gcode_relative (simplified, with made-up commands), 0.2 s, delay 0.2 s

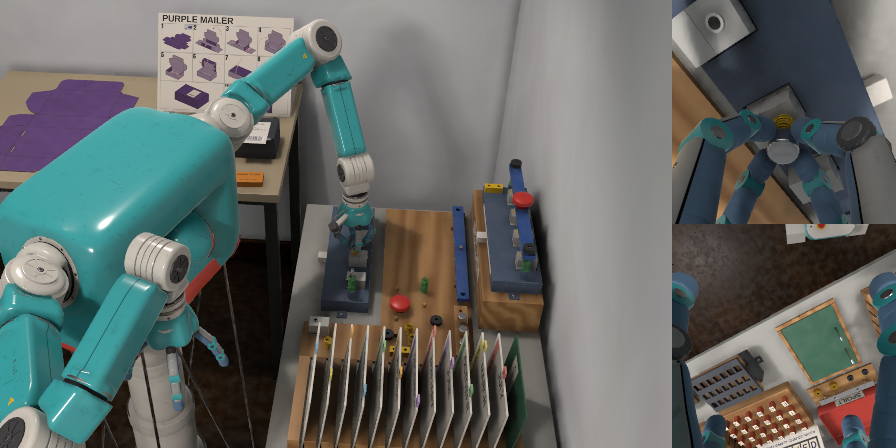R 282 -248 401, 0 0 -100, 79 62 0, 126, tips 0 -73 123, 72 0 123, 0 72 123, -72 0 123. L 235 494 84, 1 1 -100, -79 -61 -2, 19, tips 0 16 123, 16 0 123, 0 -16 123, -16 0 123. Base. Camera 896 -935 1388, -35 70 -62, 89 45 1

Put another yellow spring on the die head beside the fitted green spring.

T2 G91 G1 X0.0 Y0.0 Z0.0 A0.0 B0.0 C0.0 S28.1
T2 M100 (thumb) 0.0 1.1 0.0
